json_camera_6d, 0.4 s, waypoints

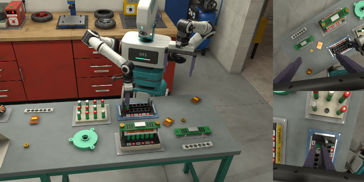R -60 73 1603, -4 81 58, -15 -58 80, 20. L 223 -105 1364, -4 81 58, -97 -17 17, 128. Base. Camera 1094, 4 -81 -58
{"right": {"position": [-0.060, 0.073, 1.603], "rotation": [-0.989, 0.054, -0.141, -0.146, -0.583, 0.799], "gripper": 0.020}, "left": {"position": [0.223, -0.105, 1.364], "rotation": [-0.232, 0.558, -0.797, -0.972, -0.167, 0.166], "gripper": 0.128}, "base": [0.000, 0.000, 0.000]}

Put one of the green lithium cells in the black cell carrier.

{"right": {"position": [-0.057, 0.085, 1.613], "rotation": [-0.989, 0.054, -0.141, -0.146, -0.583, 0.799], "gripper": 0.010}, "left": {"position": [0.223, -0.105, 1.364], "rotation": [-0.232, 0.558, -0.796, -0.972, -0.167, 0.166], "gripper": 0.128}, "base": [0.000, 0.000, 0.000]}
